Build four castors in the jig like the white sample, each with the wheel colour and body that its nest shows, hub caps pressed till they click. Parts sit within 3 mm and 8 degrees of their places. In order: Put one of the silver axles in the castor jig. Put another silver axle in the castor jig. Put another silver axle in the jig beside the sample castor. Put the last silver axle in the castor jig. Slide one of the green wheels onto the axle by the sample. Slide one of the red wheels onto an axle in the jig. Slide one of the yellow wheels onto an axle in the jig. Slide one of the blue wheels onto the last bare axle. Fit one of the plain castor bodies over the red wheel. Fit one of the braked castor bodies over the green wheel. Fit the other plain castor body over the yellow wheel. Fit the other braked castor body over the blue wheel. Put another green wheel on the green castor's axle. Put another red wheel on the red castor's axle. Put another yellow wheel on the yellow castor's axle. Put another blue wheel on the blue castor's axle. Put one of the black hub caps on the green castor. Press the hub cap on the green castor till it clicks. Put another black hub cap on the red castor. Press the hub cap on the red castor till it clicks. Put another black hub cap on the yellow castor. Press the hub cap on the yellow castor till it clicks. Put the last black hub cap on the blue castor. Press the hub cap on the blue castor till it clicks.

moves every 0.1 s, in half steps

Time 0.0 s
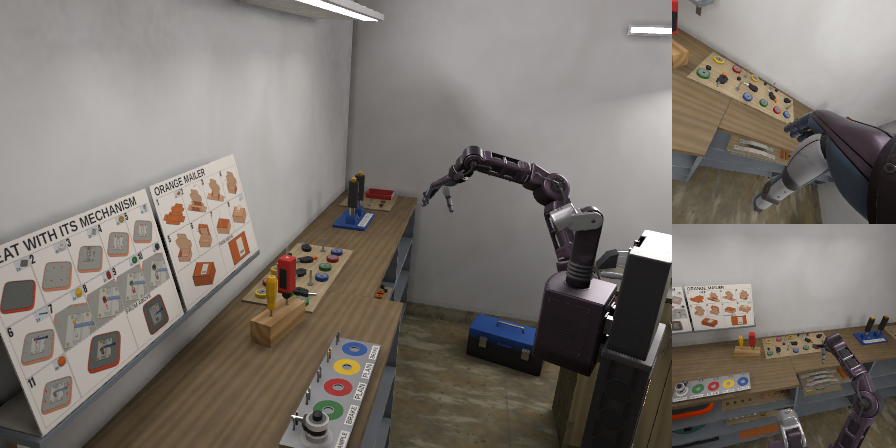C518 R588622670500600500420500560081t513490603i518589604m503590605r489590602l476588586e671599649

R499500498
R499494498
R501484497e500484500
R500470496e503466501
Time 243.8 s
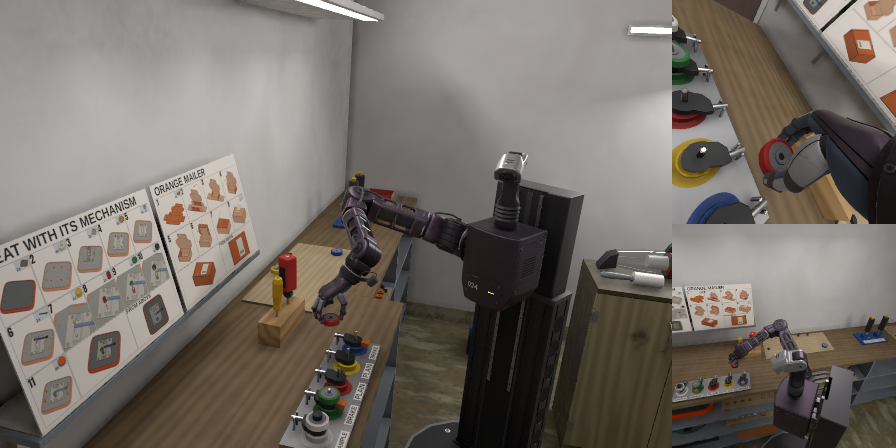C518 R504674565500600500404500473042t513511605i520566605m506566605r491535547l482535543e521613641

R518488386e510462379
R518488388e517470385
R520488392e521482394
R519490403
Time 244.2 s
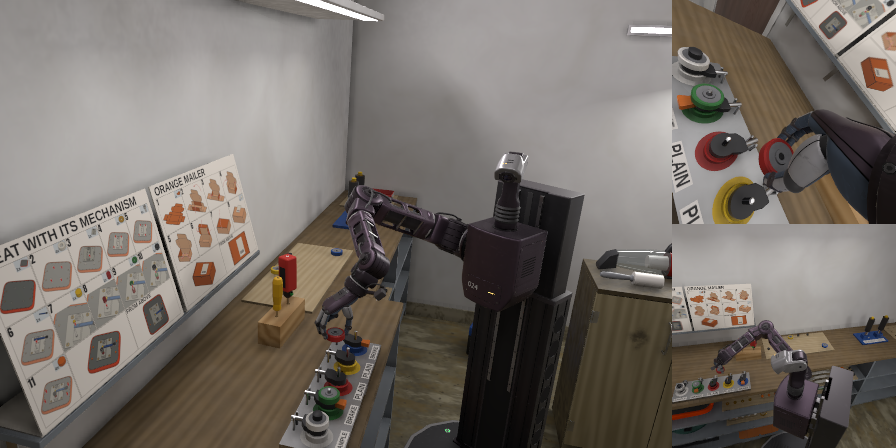C518 R507672542501600500404501473042t513511605i520566605m506566605r491535547l482535543e524607616

R516492416
R513492436500500500500
R509494451
R507496470
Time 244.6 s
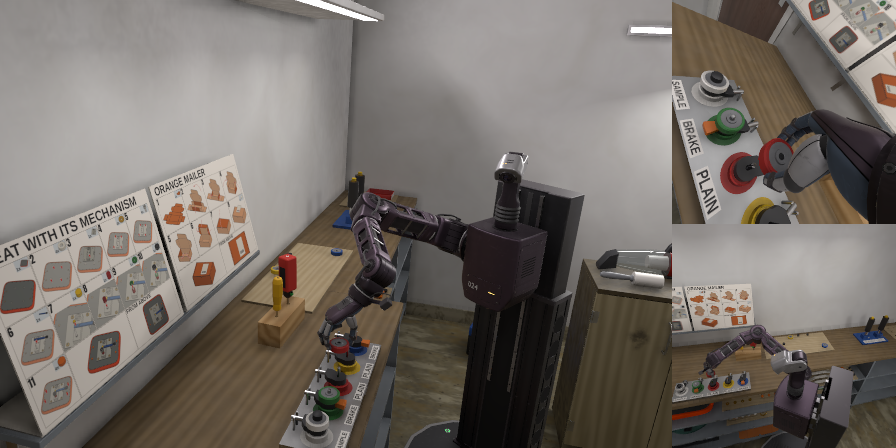C518 R509671530501600501404501473042t513511605i520566605m506566605r491535547l482535543e527609603

hold
hold
R503498501
hold
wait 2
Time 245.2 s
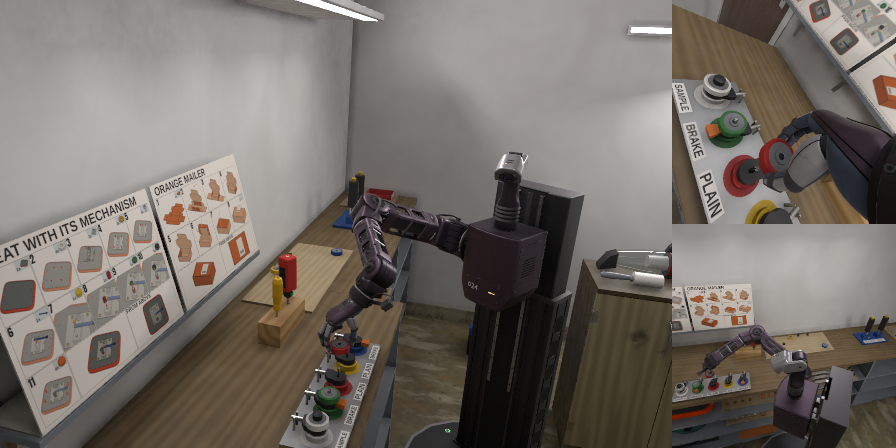C518 R509671529501600500404501473042t513511605i520566605m506566605r491535547l482535543e528609601

R505498502
hold
R505498502
hold
hold
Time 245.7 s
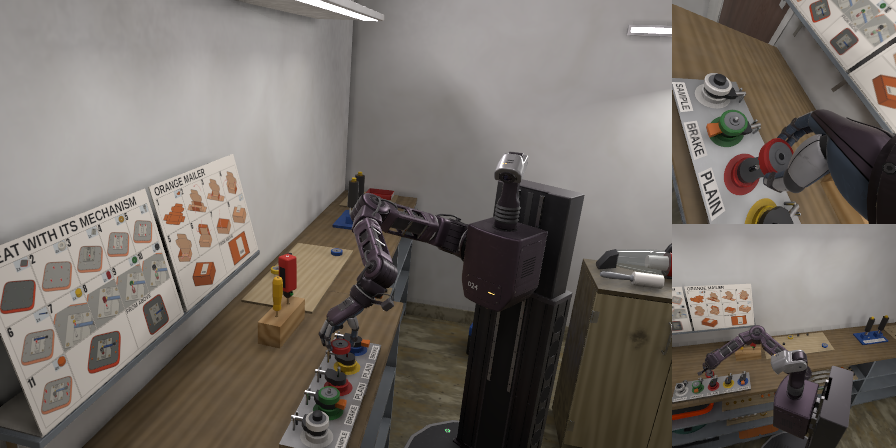C518 R510671529501600500404501473042t513511605i520566605m506566605r491535547l482535543e528609602

Rt502523495r500501500
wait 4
R502508499
R504518498
R504532498
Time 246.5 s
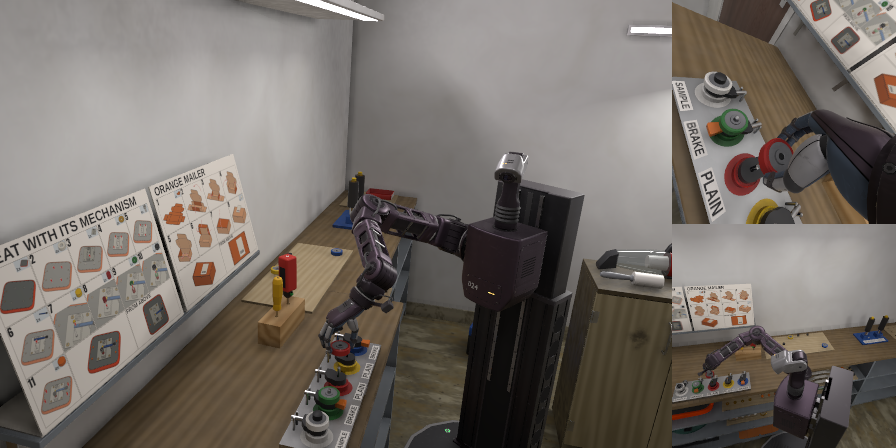C518 R510673529501600500404501473042t513511604i520566605m506566605r491536547l482535543e528610601

R504538500
R503538501e498514492
R503534501
R502526499
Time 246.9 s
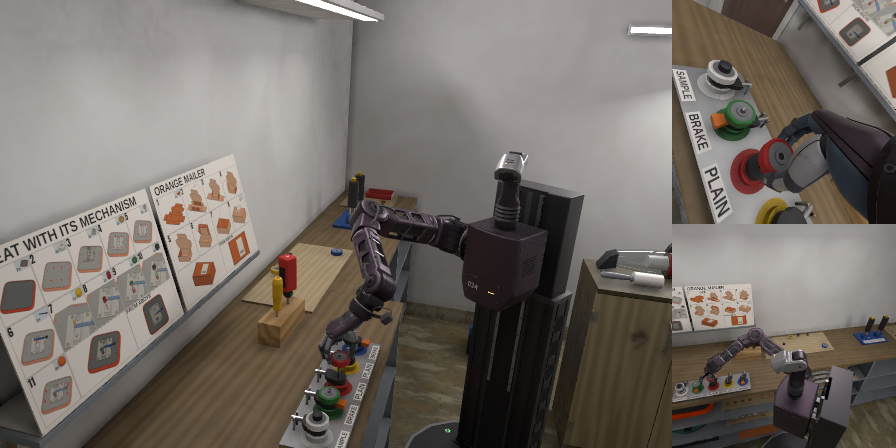C518 R510681529501600500404501473042t513511604i520566605m506566605r491536547l482535543e527613600

R503518501
R503512501
R503510501
R502508499
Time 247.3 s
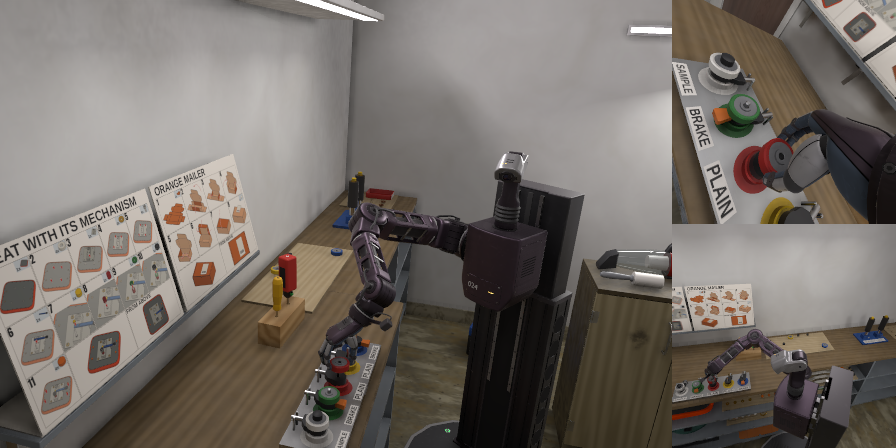C518 R510684529501600500404501473042t513511604i520566605m506566605r491536547l482535543e527615599

R502504499
hold
hold
R504510500
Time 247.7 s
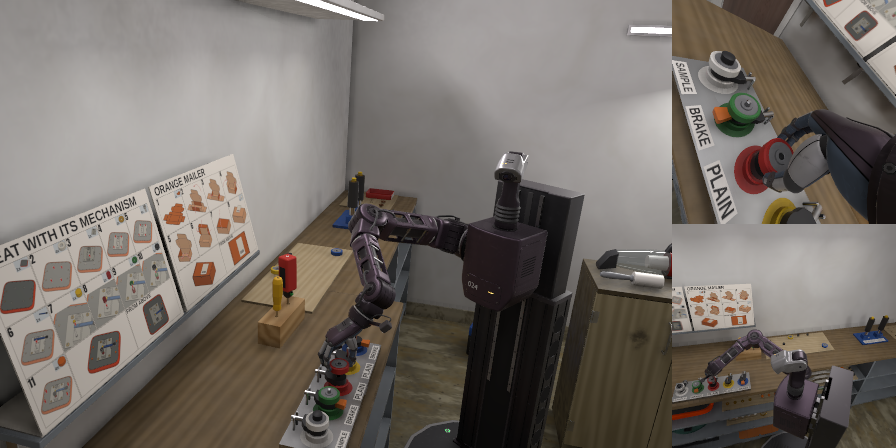C518 R510685529501600500404501473042t513511604i520566605m506566605r491536547l482535543e527616599

R504520500
R503522501
R502516499t501518497i499491499m499490498
R502508499t500506500i500497500m500497500
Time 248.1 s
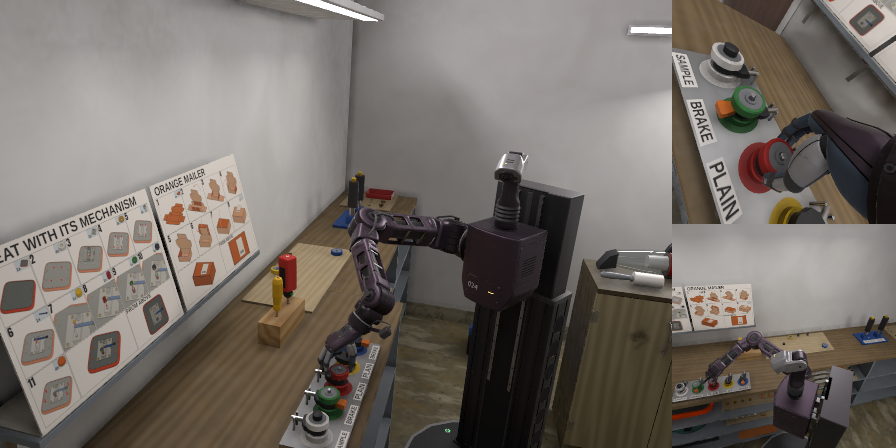C518 R510689529501600500404501473042t513511604i520566605m505567606r491536547l482535543e526618599

R504504500t500499500i500501500m500501500
Rt500497500i500503500m501503500
Rt500496500i500505500m500505500
Rt500494500i500507500m500507500r500498502l500500502
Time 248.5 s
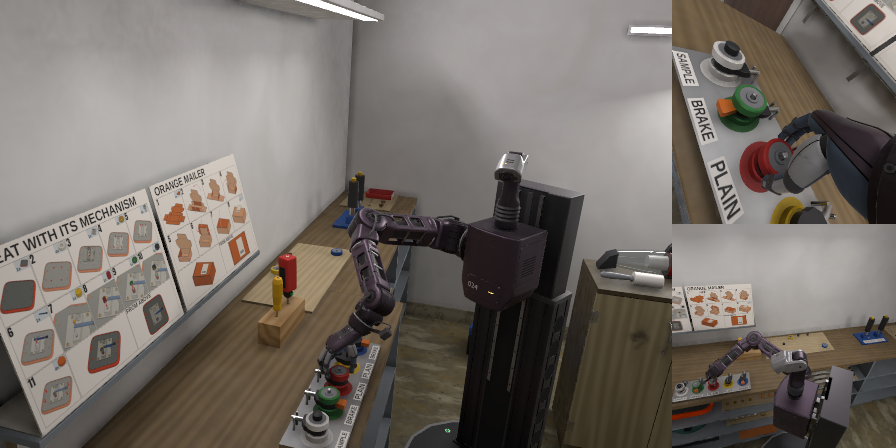C518 R510690529501600500404501473050t513507605i521570605m506570606r491536547l482535543e526619598

Rt500496500i500505500m500504500r500499502l500499502
Rt500499500i499502500r500498505l501498505
R503486501t500498500i499502500m500502500r500499503l500499503
R502466504500498500500l500500502
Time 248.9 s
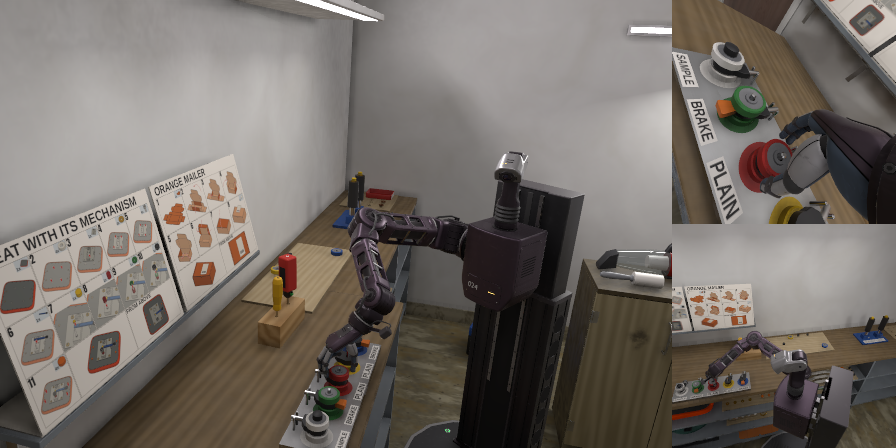C518 R510688529501600500404501473058t513504605i520574606m506574606r491534552l482533547e526618599

R502452521500496500500i500502500r500500502l500500501e498462528
R500450554l501500501e490458556
R499462583501498502500e481466583
R498480604r500500502l501500501e478478600
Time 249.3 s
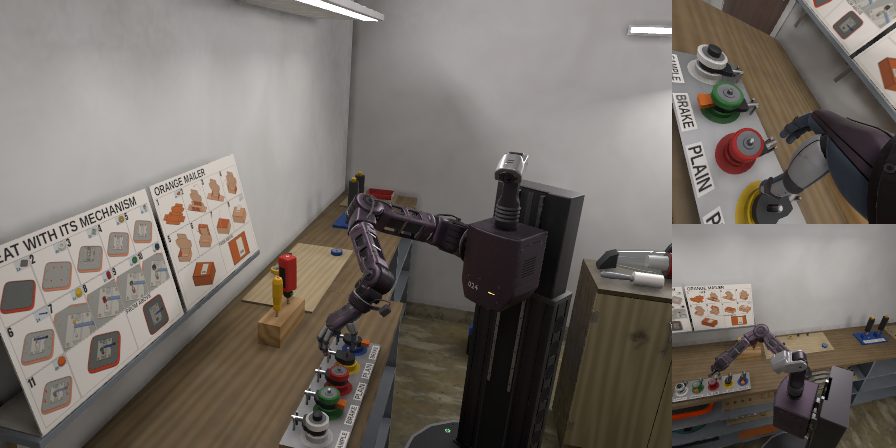C518 R509679542500600500404500471060t513503605i520575606m506575606r491534553l482533548e524611609

R496494614500500500500l500500501e482488607
R497502615500502500500r500500502l500500501e487498609
R497502615502504499500l500500501e493504613
R494502614502504499500e500510614
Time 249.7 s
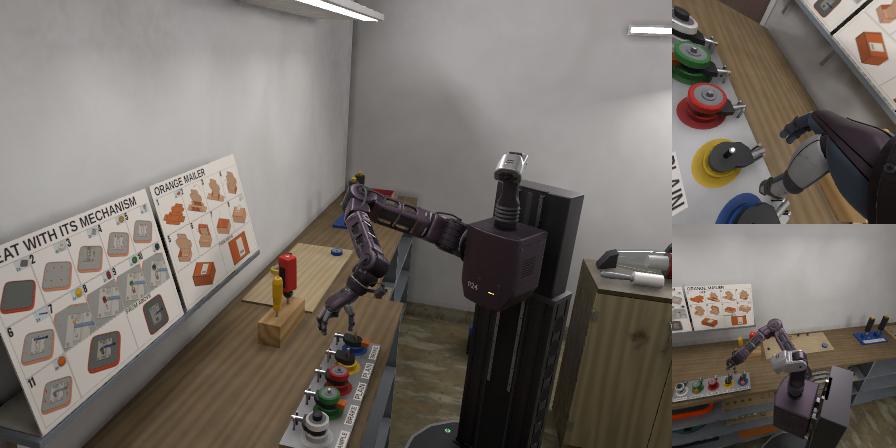C518 R508680563500600500404500472060t513503605i520575606m506575606r491534555l482533549e521610632

R491502616l500500501e509516623
R490504614e518526623
R488504615e529536631
R486504612e539558633
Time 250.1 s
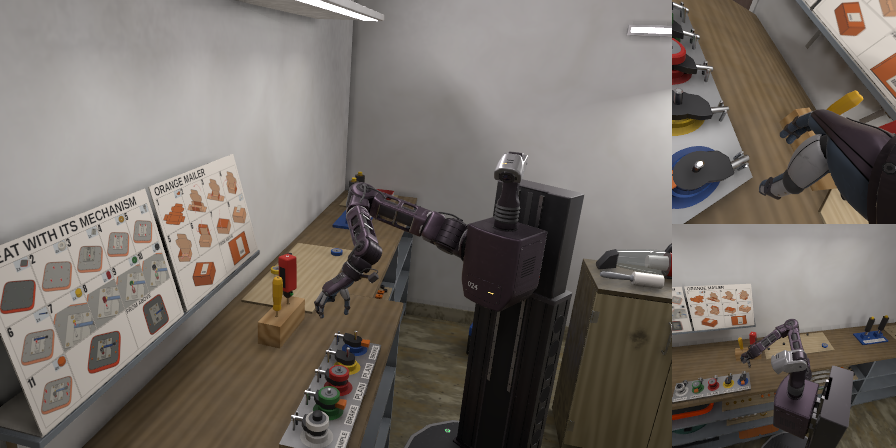C518 R505680590500600500404500473060t513503605i520575606m506575606r491534555l482533550e525615658

R482504609e549582627
R479504611e562596621
R476504610500508500500
R476502605501518502500
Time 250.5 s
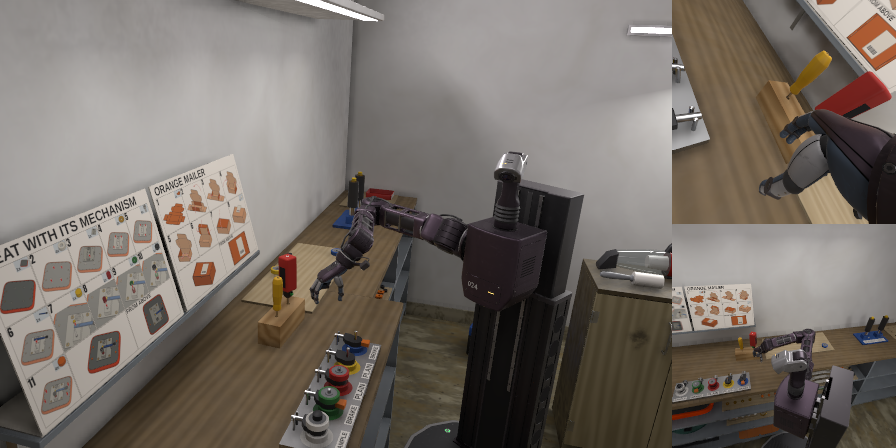C518 R500681613500600499403500476060t513503605i520575606m506575606r491534555l482533550e537632683

R475502595503526501500
R473502589503534501500e545528540
R471504586500538500500e537512531
R468504585500540500500e533502526
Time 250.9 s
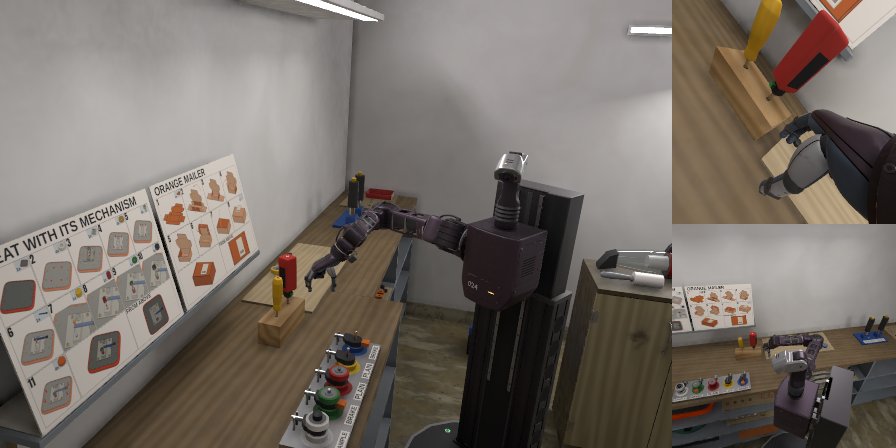C518 R494682632500600500400500500060t513503605i520575606m506575606r491534555l482533550e547639693

R464502589502540499500e527492522
R460502591503538501500e525488519
R456502595501538502500e522484518
R453502599501536502500e517480512
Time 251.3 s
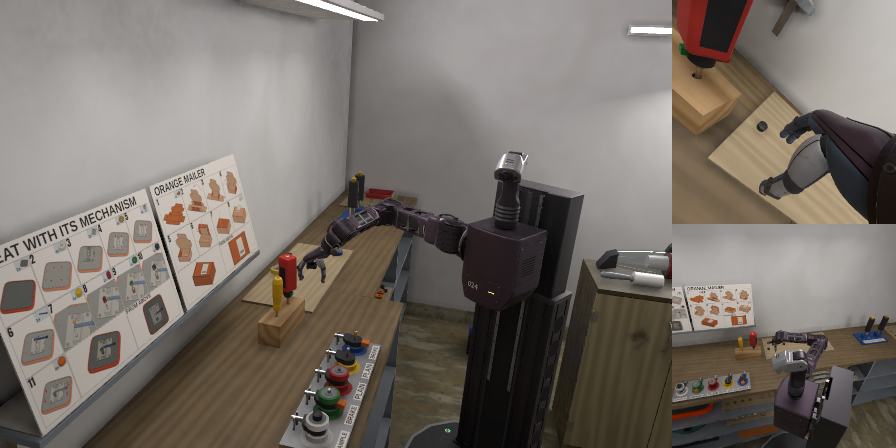C518 R487682649500600500403500524060t513503605i520575606m506575606r491534555l482533550e553637697

R449502601500534500500e508482507
R446502598501532502500
R443504597501530502500
R441504596503528501500
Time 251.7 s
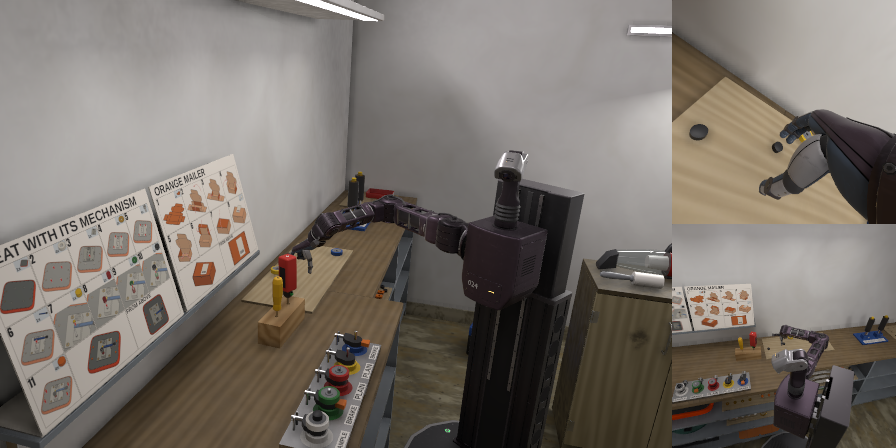C518 R474683672500600500412500548060t513503605i520575606m506575606r491534555l482533550e553635697

R440502595503524501500
R439502593501522502500
R438502591501518502500
R438504586501514502500
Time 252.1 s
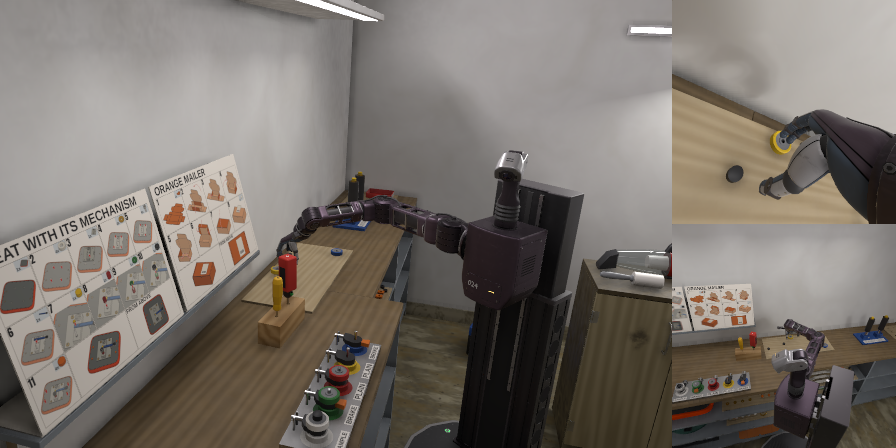C518 R463684690500600500420500560060t513503605i520575606m506575606r491534555l482533550e548634693

R444506577501510502500
R451512564
R467518545503502501500
R479524526
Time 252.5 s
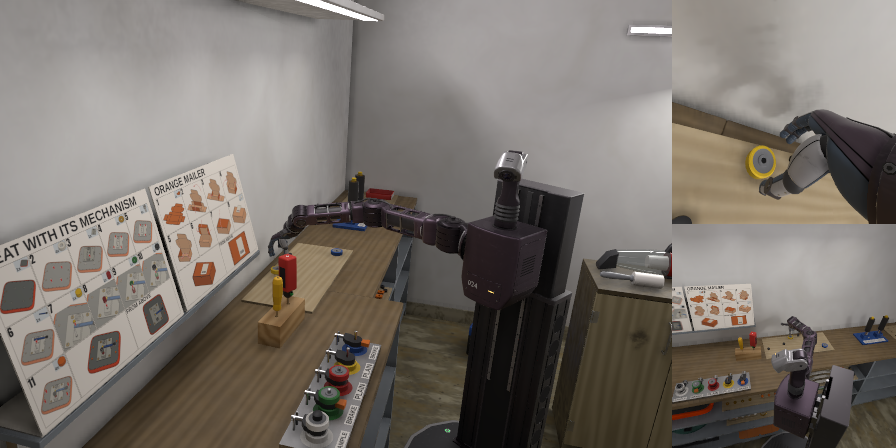C518 R452687705500600500423500564060t513503605i520575606m506575606r491534555l482533550e539635686

R489520510
R496510502
hold
hold
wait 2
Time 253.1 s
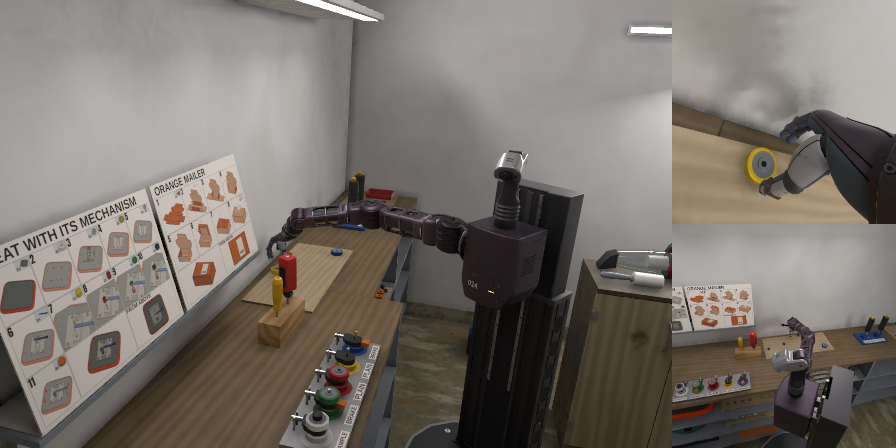C518 R451689706500600500423500564060t513503605i520575606m506575606r491534555l482533550e537636683

R502498495
hold
hold
hold
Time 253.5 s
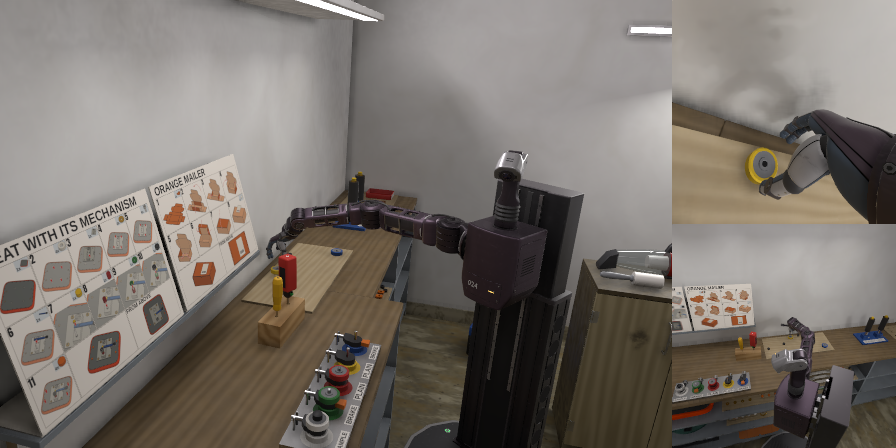C518 R451689705500600500423500564060t513503605i520575606m506575606r491534555l482533550e537636683

R503510496
R503522496499500498500
R501532497
R501538497t500504500i500496500m500495500
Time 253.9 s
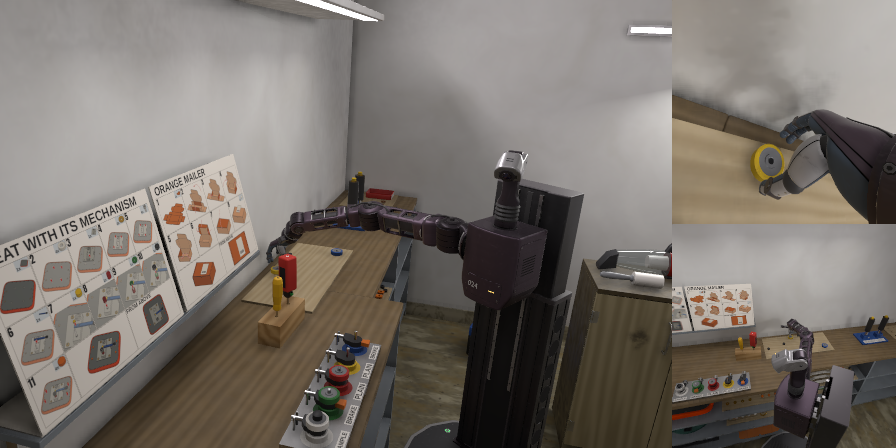C518 R451695705501600500423501563060t513503605i520575606m506575606r491534555l482533550e536637682

R504534498
R504524498t500504500i500496500
R504514498t500504500i500496500m500495500
R501508497t500504500i500496500m500495500
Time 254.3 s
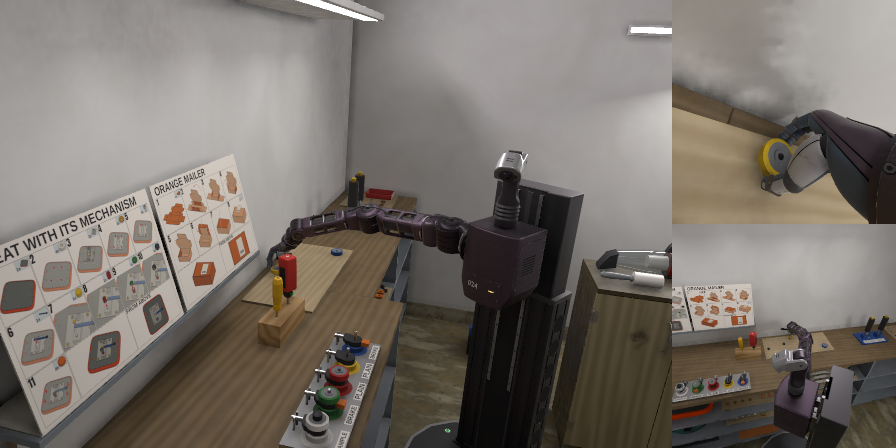C518 R451700705501600500423500564049t513508605i520570606m506569606r491534555l482533550e535638680

Rt500504500i500495500m500494500
Rt500504500i500495500m500494500
R504498498t500499500i500495500m500499500
Ri500495500m500500499
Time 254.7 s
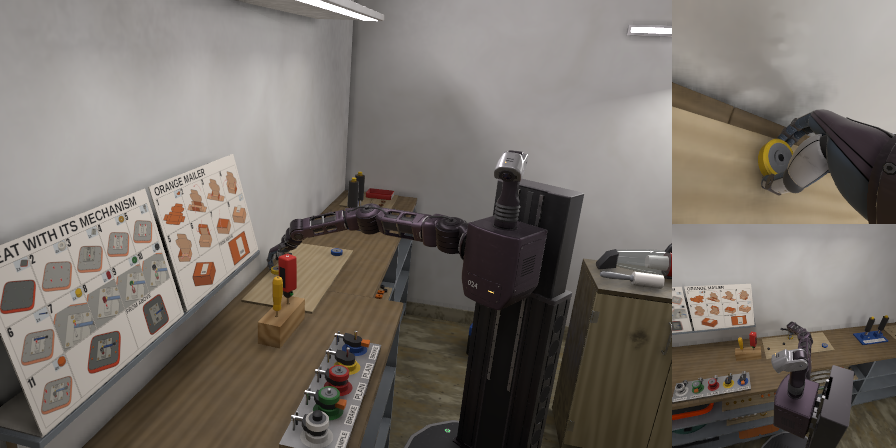C518 R451700705501600500423500564046t513507605i520565606m506566606r491534555l482533550e534639680

Rt500506500i500498500m500496499
Rt501517498i499495499m500492498r500500498l501500498
Rt501525496i499492498m499488497
R504486496t501525496i499490498r500500497
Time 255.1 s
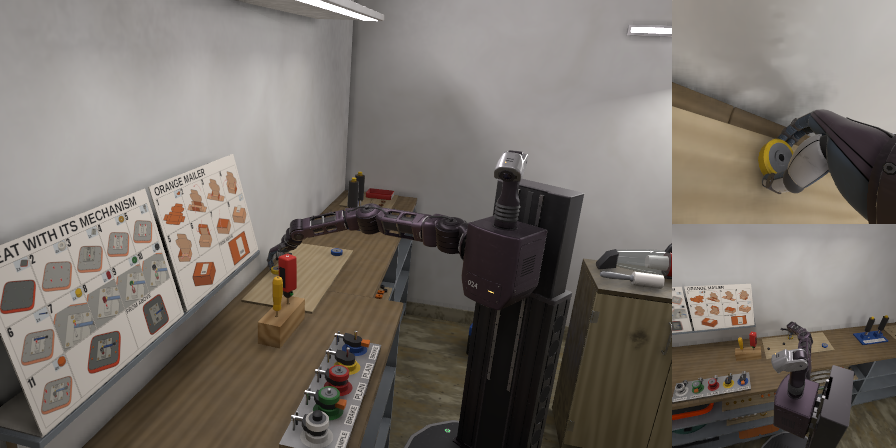C518 R451700705501600500423501564043t513510605i520565605m505565605r491534554l482533548e534639680

R506464495t501524495i499488498m499486496l501500498
R516450479m500486496r500500498
R531446454498496501500r500500498l500500498
R546454430498492501500r500500498l500500498e552492550
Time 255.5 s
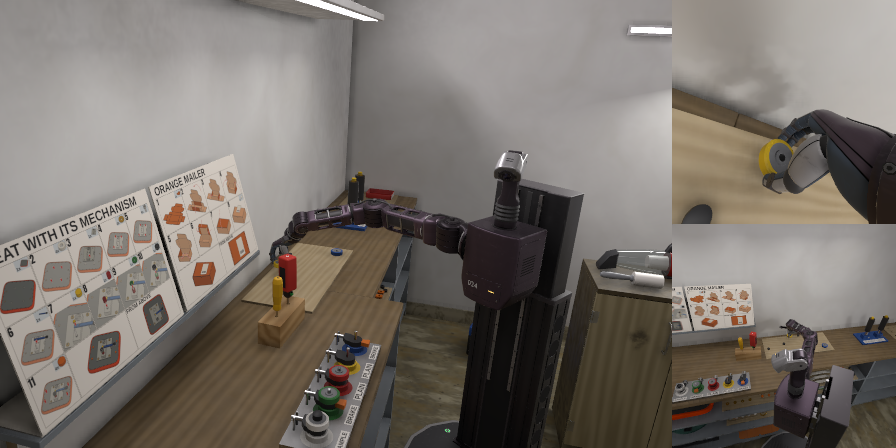C518 R455690699500600500422500562042t513510604i520564605m505565605r492534551l482533546e540635686

R556466414500488500500e551496544
R562478405500482500500r500500498l500500498e545498538
R562484400500478500500e537496529
R562488400499476498500e529498522
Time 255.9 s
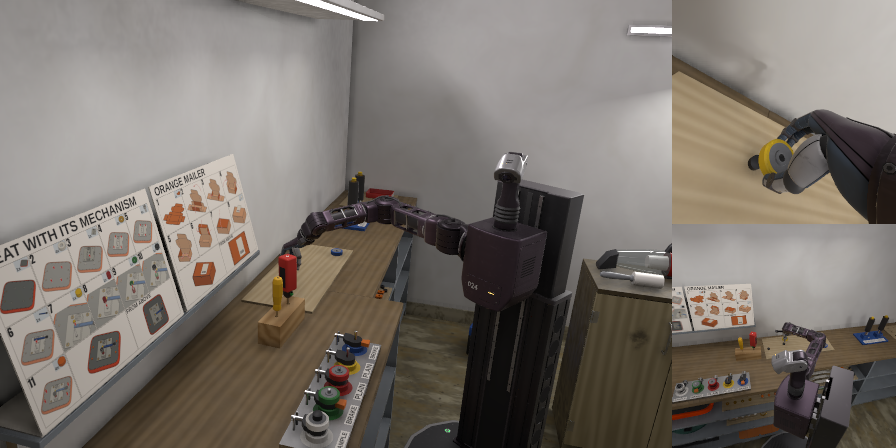C518 R468686680499600501414499552042t513510604i520564605m505565605r492534549l482533544e550635695

R560488399499474498500r500501498l500501499e519498515
R558488400499472498500e513500509
R559490397499470498500e507500505
R556490397499468498500e500502500
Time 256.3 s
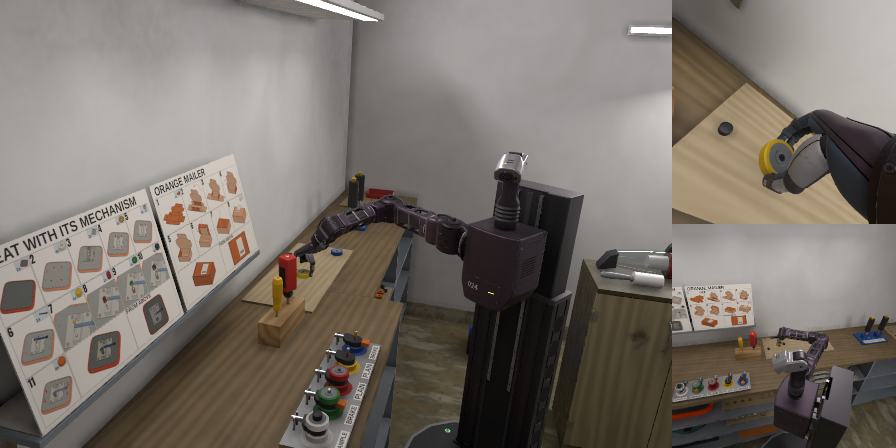C518 R479683660499600500406499534042t513510604i520564605m505565605r492535548l482534543e553634697

R554488393499468498500
R552488394498466496500
R550488393498462496500
R547488396499462498500
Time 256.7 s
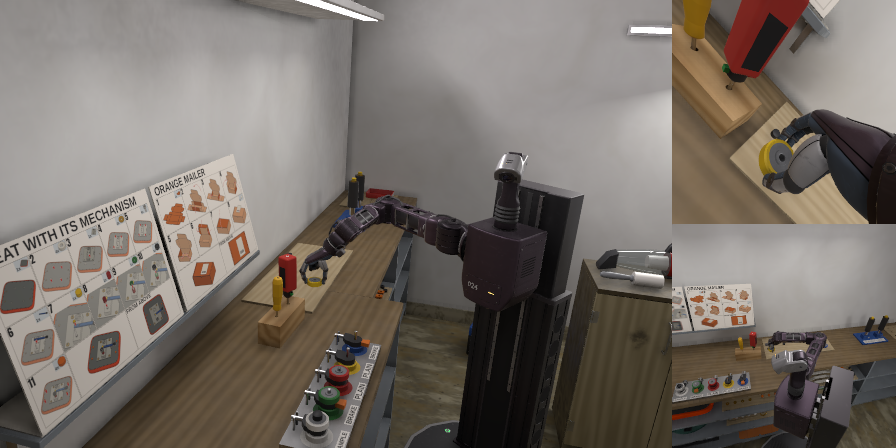C518 R489681641500600500401500513042t513510604i520564605m505565605r492535548l482534543e550634695

R542488399500462500500
R539490403499462498500
R538490405499460498500
R536490406500460500500
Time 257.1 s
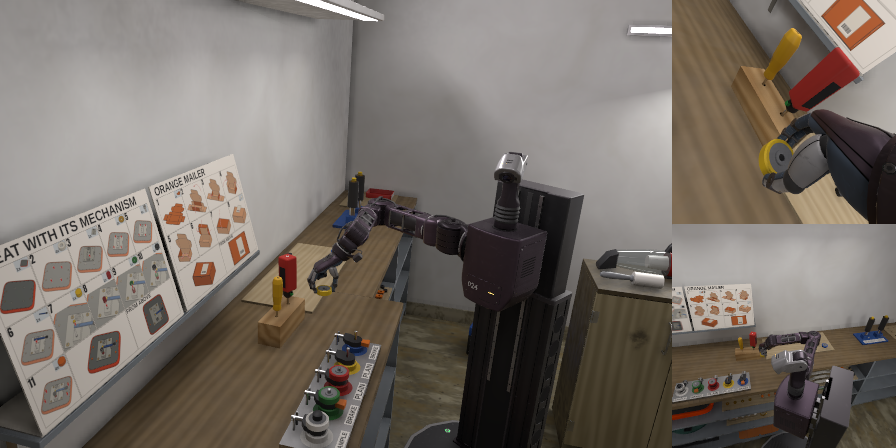C518 R498678619500600500402500482042t513510604i520564605m505565605r492535548l482534543e543634689

R532488406500462500500
R532488402499470498500
R532488397499482498500
R533488390498492501500
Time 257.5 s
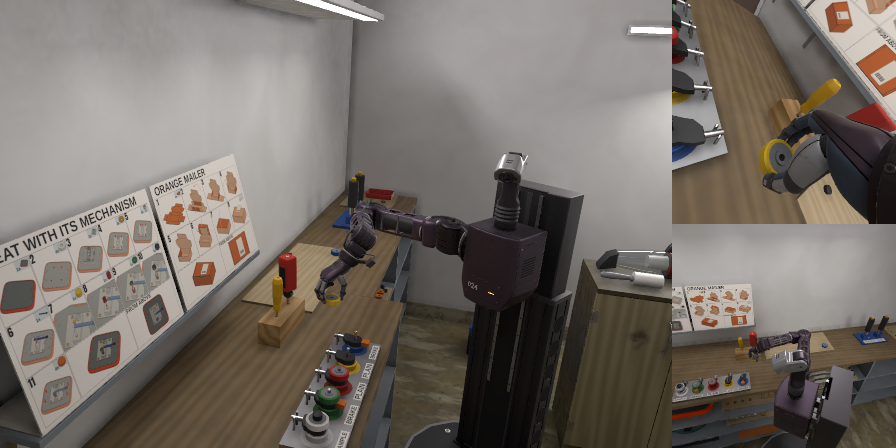C518 R504676598500600500407500464042t513510604i520564605m505565605r492535548l482534543e532635677

R531486387498496501500
R529484387498496501500e451430392
R528486390500496500500e462430387
R526488391500496500500e475434381
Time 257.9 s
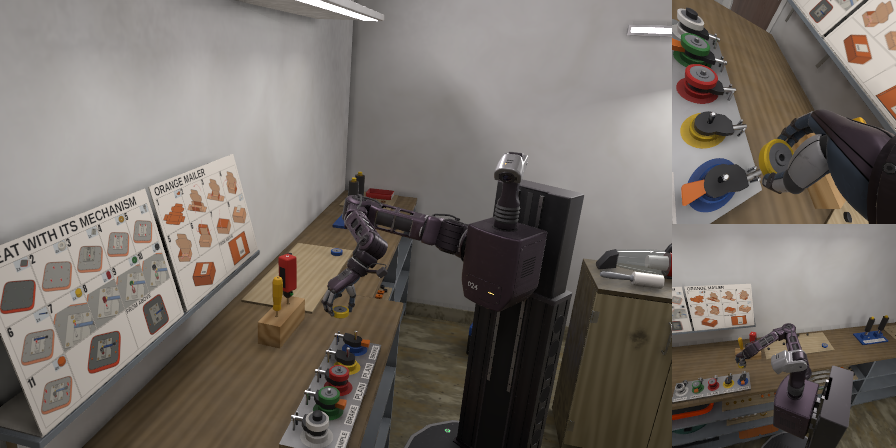C518 R510674575500600500408500462042t513510604i520564605m505565605r492535548l482534543e521624655

R526488394e487432384
R524488404500502500500e501432390
R520488419500504500500e511440405
R516490437498506501500e516452423
